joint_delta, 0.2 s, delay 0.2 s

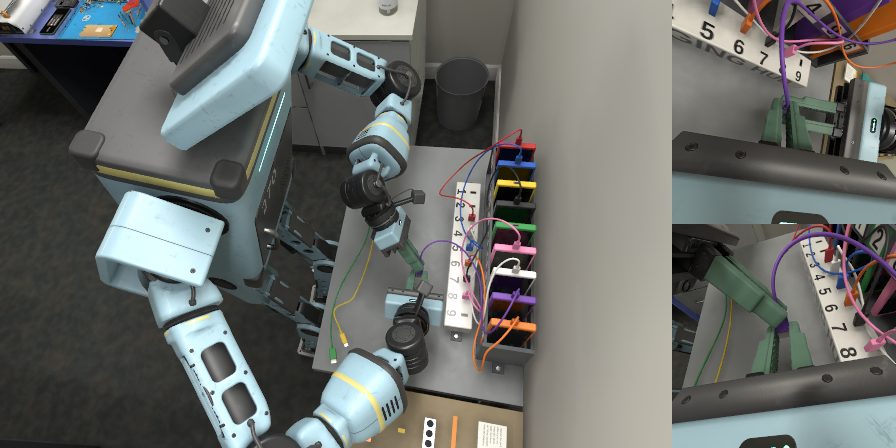R joints 71 53 -91 107 126 -30 -77, 384 -90 90, 0 87 -50, 100 0 0, 14. L joints 65 17 -88 119 12 -78 109, 379 -69 110, 58 -41 -71, 0 -87 50, 7. Torso joints 491. Base. Camera 425 -454 1025, -23 44 -87, 97 20 -16

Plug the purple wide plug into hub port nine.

R498502502501501500497512 L500500500500500499500493 B500500500
